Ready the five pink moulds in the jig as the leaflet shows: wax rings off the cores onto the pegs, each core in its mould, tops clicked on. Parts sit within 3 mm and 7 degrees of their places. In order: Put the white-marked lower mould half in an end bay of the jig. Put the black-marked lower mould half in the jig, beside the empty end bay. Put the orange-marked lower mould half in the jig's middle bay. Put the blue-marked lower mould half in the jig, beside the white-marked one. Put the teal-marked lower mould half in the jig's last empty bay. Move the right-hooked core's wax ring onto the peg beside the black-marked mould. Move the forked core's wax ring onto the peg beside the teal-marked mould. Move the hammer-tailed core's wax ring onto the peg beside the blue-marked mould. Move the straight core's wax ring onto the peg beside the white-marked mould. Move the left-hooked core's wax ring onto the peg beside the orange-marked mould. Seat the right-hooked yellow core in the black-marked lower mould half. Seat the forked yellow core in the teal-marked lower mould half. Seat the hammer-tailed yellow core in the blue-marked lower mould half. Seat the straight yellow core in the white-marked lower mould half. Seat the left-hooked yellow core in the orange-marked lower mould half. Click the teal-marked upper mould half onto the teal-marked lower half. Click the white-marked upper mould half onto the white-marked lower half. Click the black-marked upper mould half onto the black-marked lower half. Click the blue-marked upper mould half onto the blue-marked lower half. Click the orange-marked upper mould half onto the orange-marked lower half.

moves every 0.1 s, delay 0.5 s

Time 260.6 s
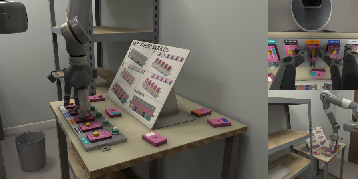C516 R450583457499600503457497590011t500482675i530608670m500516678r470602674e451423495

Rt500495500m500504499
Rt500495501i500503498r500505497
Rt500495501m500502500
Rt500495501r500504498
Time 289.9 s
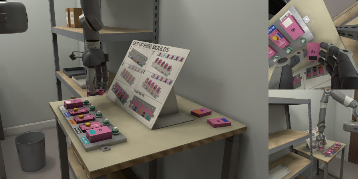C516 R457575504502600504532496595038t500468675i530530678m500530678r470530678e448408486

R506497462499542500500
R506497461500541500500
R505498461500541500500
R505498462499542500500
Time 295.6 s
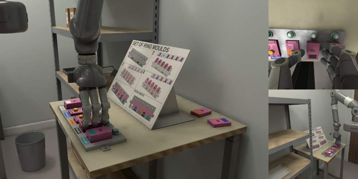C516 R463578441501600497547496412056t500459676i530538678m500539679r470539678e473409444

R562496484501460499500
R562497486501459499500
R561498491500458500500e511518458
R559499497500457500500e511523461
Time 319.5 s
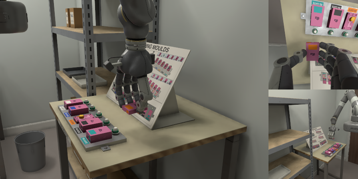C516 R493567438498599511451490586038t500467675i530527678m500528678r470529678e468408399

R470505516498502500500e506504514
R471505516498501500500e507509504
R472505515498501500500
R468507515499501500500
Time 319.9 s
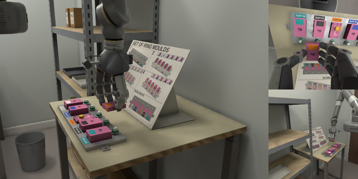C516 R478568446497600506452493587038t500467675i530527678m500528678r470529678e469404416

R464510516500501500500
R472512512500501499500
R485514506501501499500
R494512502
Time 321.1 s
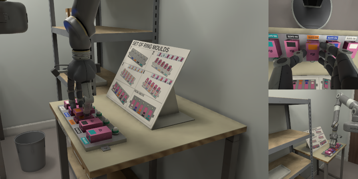C516 R453578459498600503455496589039t500466675i530528678m500529678r470529678e481423417

R500506500
R500504500
R500503500
R500504499
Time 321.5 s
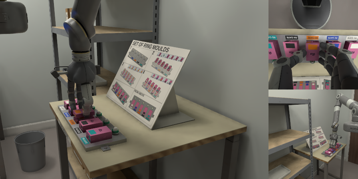C516 R453580459498600504458496591039t500466675i530528678m500529678r470529678e483426416

R500507499
R500508499
R500509499
R500509500
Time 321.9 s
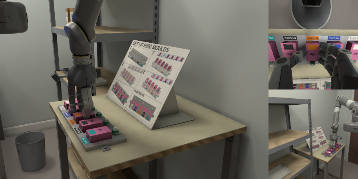C516 R453582459498600503458496591039t500466675i530528678m500529678r470530678e484428416

R500508500
hold
R500504499
R500501499
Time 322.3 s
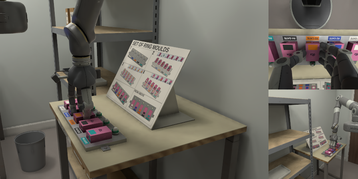C516 R453583459498600504458496590039t500466675i530528677m500529678r470530678e484430415

R500500499
R500498499
hold
hold
hold
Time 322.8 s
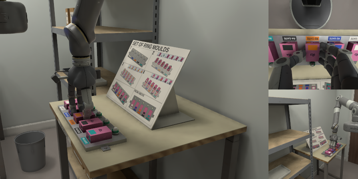C516 R453583459498600504458496590039t500466675i530528677m500528678r470529677e484429415

Rt500514496i500493498m500492498r500493498
R500499500t500499500i500499500m500499500r500499500
Rt500499500i500501500m500501500r500501500
Rt500498500i500503500m500503500r500503500
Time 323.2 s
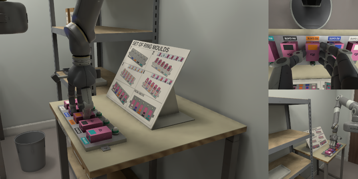C516 R453583459498600504458496591040t500466675i530528677m500529678r470529678e484429415

Rt500497500i500504500m500504500r500504500
hold
Rt500498500i500503500m500503500r500503500
Rt500501500i500504500m500504500r500503500
R500494500t500501500i500504500
R500484500
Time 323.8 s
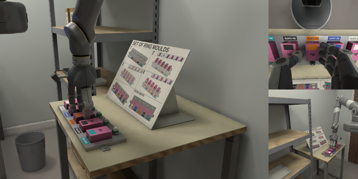C516 R453583459498600503458496591046t500462675i530531678m500532678r470533678e484429415

R502474502t500500501
R508465504499500501500
R511461506
R514460508e467453506
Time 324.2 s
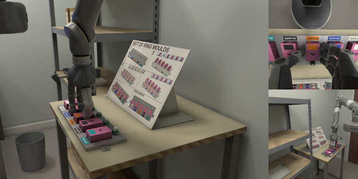C516 R453582459498600503458496591051t500461675i530535678m500536678r470536678e483427416

R515461509500500500500e471467485
R513466506e475475484
R509474504501500500500e478479491
R505484504
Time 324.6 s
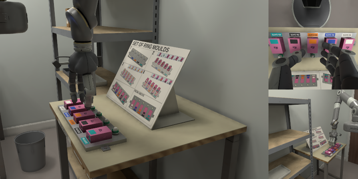C516 R456567460498600503458497591052t500461676i530536678m500537678r470536678e473408421

R502494502500500500500
hold
hold
hold
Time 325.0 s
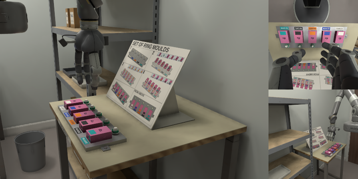C516 R461552463498600503458496591052t500461676i530536678m500537678r470536678e461395416

hold
hold
hold
hold
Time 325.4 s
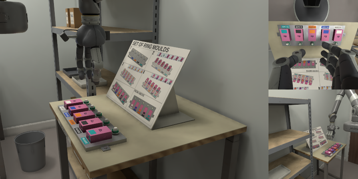C516 R462550463498600503458496591052t500461676i530536678m500537678r470536678e459394416

hold
hold
hold
hold
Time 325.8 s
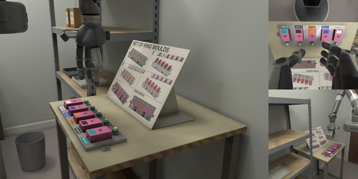C516 R462550463498600503458496591052t500461676i530536678m500537678r470536678e459394416

hold
hold
hold
hold
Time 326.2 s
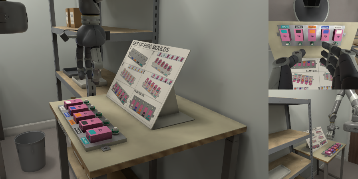C516 R462550463498600503458496591052t500461676i530536678m500537678r470536678e459394416

hold
hold
hold
hold
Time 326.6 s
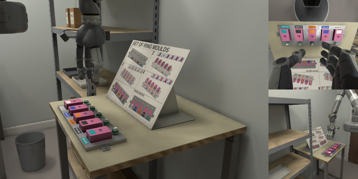C516 R462550463498600503458496591052t500461676i530536678m500537678r470536678e459394416

done
